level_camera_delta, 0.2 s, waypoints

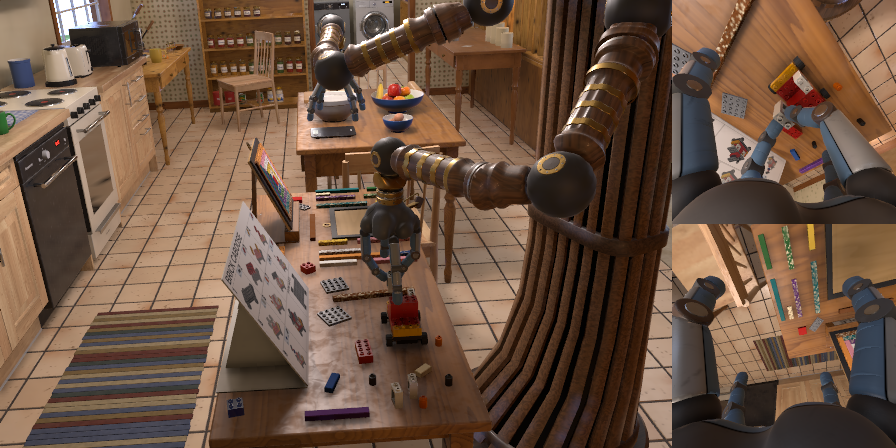R -19 524 2237, 0 100 0, -83 0 -56, 195, tips 0 -110 179, 109 0 179, 0 109 179, -109 0 179. L 97 695 1323, 0 100 -1, 100 0 5, 10, tips 0 15 178, 115 0 177, 0 -15 178, -115 0 177. Base. Camera 1598, -2 39 92, 100 4 0

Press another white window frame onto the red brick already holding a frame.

R500500500t500500500i500500500m500500500r500500500 L501503505501500500490t500488493i500500500m500518489r500500500 B500500500
